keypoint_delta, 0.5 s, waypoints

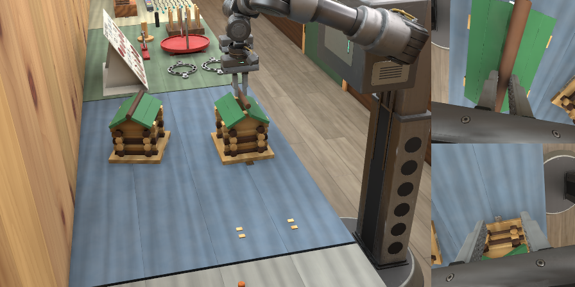R 47 636 1667, 0 100 0, 98 0 21, 49. L 51 636 1464, 0 100 0, -98 0 -20, 16. Base. Camera 838, -2 49 87, 100 4 0

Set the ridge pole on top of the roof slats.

R500500500 L500523499515500504484501498 B500500500
